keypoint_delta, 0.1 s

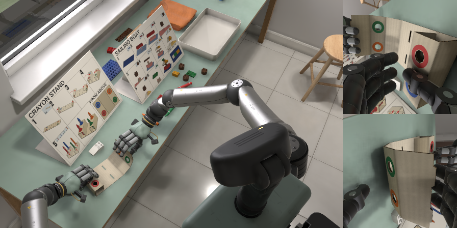R -149 1272 769, -59 57 -57, -42 -82 -39, 85, tips 0 -52 145, 23 51 147, 0 51 147, -23 51 147. L -279 1264 647, 55 53 64, -35 85 -40, 7, tips 0 13 145, 23 -11 147, 0 -11 147, -23 -11 147. Base. Camera 1336, 3 79 61, 100 -3 0

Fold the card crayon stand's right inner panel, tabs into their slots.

R497502499501503500498494497t500499500i500500500m500501500r500500500 L501512497495514493507484507t500517504i500500500m500500500r500500500 B500500500
